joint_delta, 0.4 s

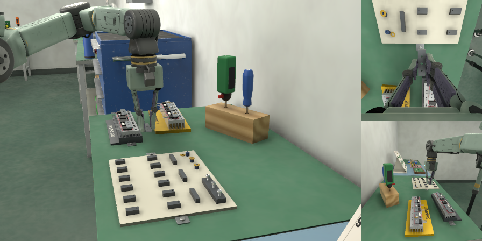R joints -57 102 84 126 77 88 19, 605 -49 843, 0 -1 -100, -100 -3 0, 16. Torso joints 596. Base. Camera 499 -941 1130, 20 93 -30, 98 -22 -1

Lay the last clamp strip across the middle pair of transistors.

R331481485534504520632493
